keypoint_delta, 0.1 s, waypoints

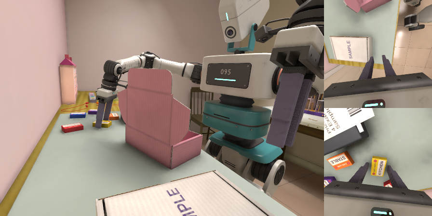R -269 248 752, -20 98 2, -8 1 -100, 70. L 213 100 271, -14 98 -10, 81 17 56, 32. Base. Camera 1072, 1 21 98, 100 -6 0

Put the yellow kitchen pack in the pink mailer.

R500500500498500474503500526 L500501500 B500500500
